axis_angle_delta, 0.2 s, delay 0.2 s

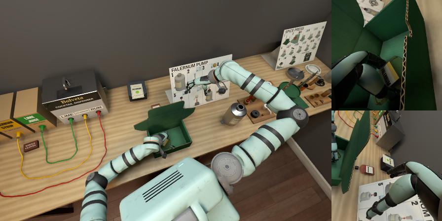R 427 -385 1149, 0 1 -100, 73 68 0, 81, tips 13 -10 103, 18 89 104, 3 90 105. L 347 -153 895, 0 -1 -100, -50 86 -1, 55, tips 12 -6 105, 18 -73 105, 3 -73 105. Base. Camera 81 25 1797, 43 -28 -86, -49 -87 5

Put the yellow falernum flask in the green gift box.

right position: 0.0 0.0 0.0; thumb: 0.0 0.0 0.0; index: 0.0 0.0 0.0; middle: 0.0 0.0 0.0
left position: 0.0 0.0 1.4; gripper: 5.9; thumb: 0.0 0.3 0.0; index: 0.0 -0.2 0.0; middle: 0.0 -0.2 0.0
